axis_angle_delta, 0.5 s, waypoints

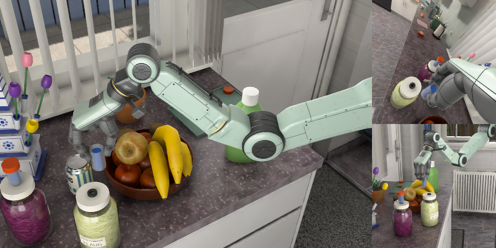R 422 690 293, 0 0 -100, 39 92 0, 24, tips 19 33 148, 32 76 150, 8 77 150, -13 51 68. Base. Camera -345 861 993, 68 -37 -63, -46 -89 2

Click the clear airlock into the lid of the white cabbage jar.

position: -4.1 3.5 -1.1; rotation: 0.82 -0.16 -0.55 0.6; gripper: 1.0; thumb: 0.5 3.0 -1.0; index: -0.4 -1.9 -0.6; middle: 0.0 -1.4 -0.6; ring: 0.0 -0.1 0.0
base: 0.0 0.0 0.0
